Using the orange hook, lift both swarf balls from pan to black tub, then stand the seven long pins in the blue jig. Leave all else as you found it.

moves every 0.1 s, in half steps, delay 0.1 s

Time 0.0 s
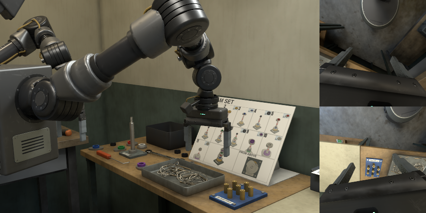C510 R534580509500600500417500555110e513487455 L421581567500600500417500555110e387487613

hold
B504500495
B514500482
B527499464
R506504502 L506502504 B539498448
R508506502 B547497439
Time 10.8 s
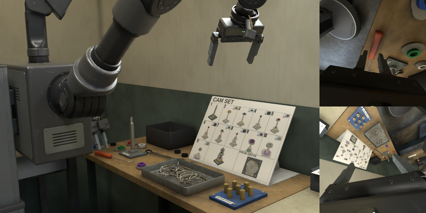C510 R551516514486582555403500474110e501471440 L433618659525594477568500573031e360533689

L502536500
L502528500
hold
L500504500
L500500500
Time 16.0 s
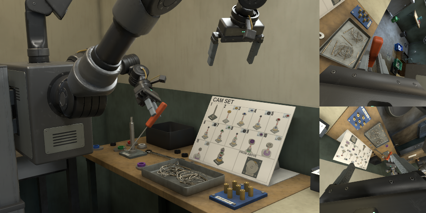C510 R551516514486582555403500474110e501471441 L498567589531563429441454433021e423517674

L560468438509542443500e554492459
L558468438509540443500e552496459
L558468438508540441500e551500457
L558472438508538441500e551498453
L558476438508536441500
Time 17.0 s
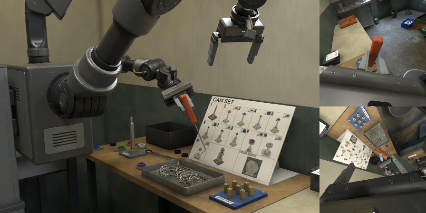C510 R551516514486582555403500474110e501471441 L526559559531543415411544489021e448519651

L498546502
L498522502
L498508500500500500500
hold
L500500500
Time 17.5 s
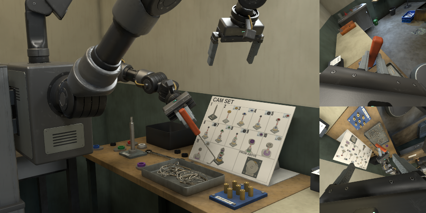C510 R551516514486582555403500474110e501471441 L526569558531540414417555496021e449526651

hold
L500506502
L500514502
L498530504
L498544508
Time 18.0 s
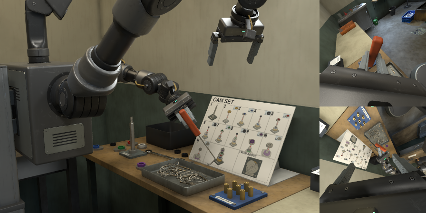C510 R551516514486582555403500474110e501471441 L526570559531540414417555496021e449527651

L499554510
L501554510
L498548508
L500534506
L494520502
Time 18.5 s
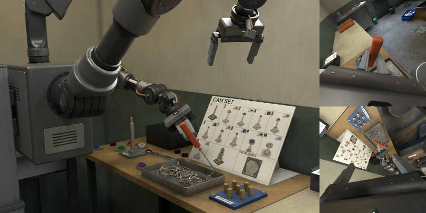C510 R551516514486582555403500474110e501471441 L526582561531540414417555496021e450534651

L486508499
L476502497
L470498496
L472488494498500506500
L482476493497498516500
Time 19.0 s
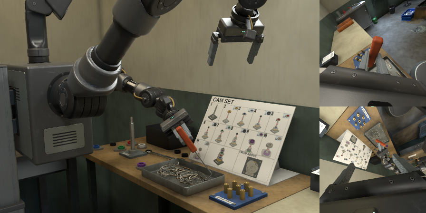C510 R551516514486582555403500474110e501471441 L522584561531540414417555495021e448536653

L502470496495496524500
L524474501496496528500
L540482504494496532500
L548484505494496534500
L548484505494494534500
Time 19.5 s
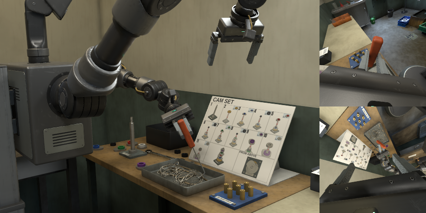C510 R551516514486582555403500474110e501471441 L524579560525543413408538492021e450532651

L548480505496494532500
L544478505496494530500
L542472505496496528500
L530458502495496522500
L516438501
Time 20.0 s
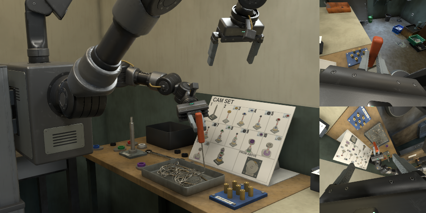C510 R551516514486582555403500474110e501471441 L536574561516545412401510487021e458530638

L500418500500500502500
L486404499502502496500
L478400497502502492500
L474402496501502488500
L476418495501502486500
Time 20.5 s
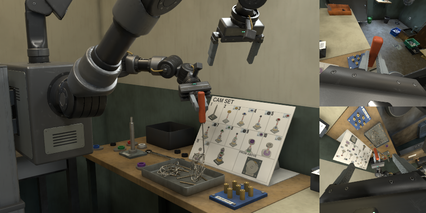C510 R551516514486582555403500474110e501471441 L536554561516545412401508486021e457519638

L482440497501502488500
L490466499
L496484500
hold
L500500500
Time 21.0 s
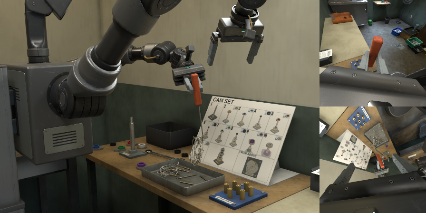C510 R551516514486582555403500474110e501471441 L532541560518545412402515488021e453511641

hold
hold
hold
hold
hold
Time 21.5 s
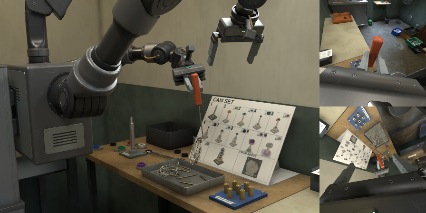C510 R551516514486582555403500474110e501471441 L532541560518545412402515488021e453511641

hold
hold
hold
hold
hold
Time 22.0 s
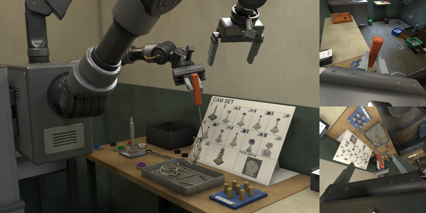C510 R551516514486582555403500474110e501471441 L532541560518545412402515488021e453511641

hold
hold
L499498518504494502500
L499496542508488506500
L497492584515476509500
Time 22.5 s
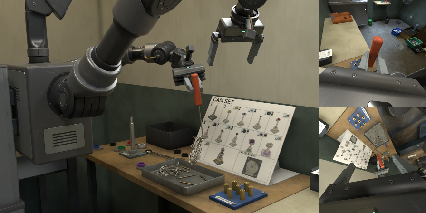C510 R551516514486582555403500474110e501471441 L532541561519545413402515487021e452511642

L495490617521466513500
L494486639525458515500
L493484647527454514500
L493486649525452515500
L493486651525450513500
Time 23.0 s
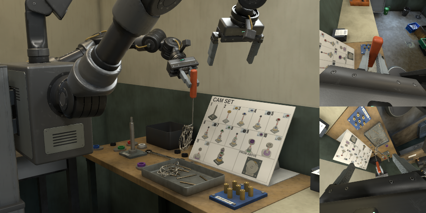C510 R551516515486582555403500474110e501471441 L532539589536561430408510461021e440499652

L495486651523450511500
L493484653523448509500
L493484653520448507500
L491482653520446503500
L493482653520446501500
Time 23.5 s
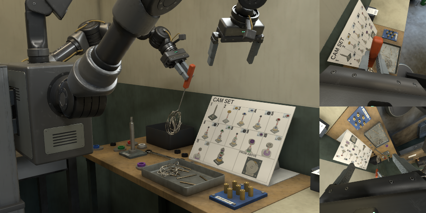C510 R551516514486582555403500474110e501471441 L531535625554575462431513428021e428488657

L491480653520446499500
L491480653518448497500
L491480653518448495500
L491480655517446491500
L491478653517446489500
